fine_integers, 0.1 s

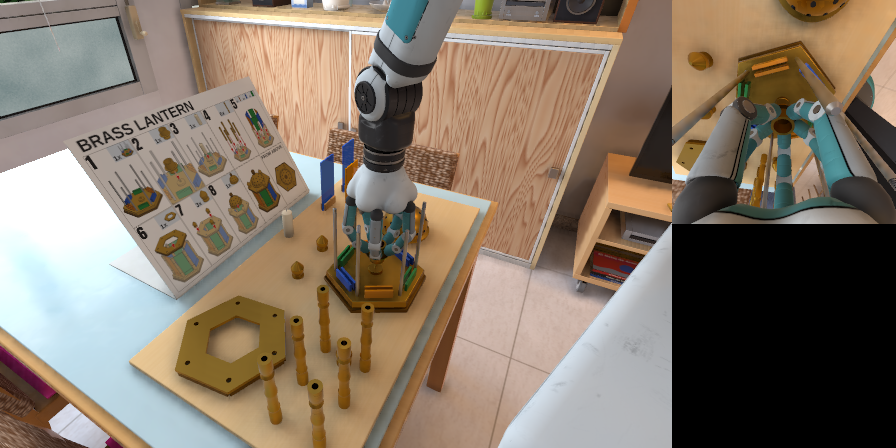R 487 -44 90, 0 0 -100, -95 31 0, 22, tips 0 -20 146, 17 -6 146, 11 14 146, -11 16 146, -20 -7 146. Camera 146 329 488, 63 -52 -58, -64 -77 -1
48703,-4380,9011,18478,-25367,-27,2242,0,-1990,14622,1750,-564,14594,1096,1441,14617,-1133,1603,14650,-1965,-652,14627

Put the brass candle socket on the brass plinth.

48697,-4307,8129,18481,-25377,-17,797,0,-606,13849,345,-75,13796,-200,34,13519,132,76,13550,-179,-248,13638
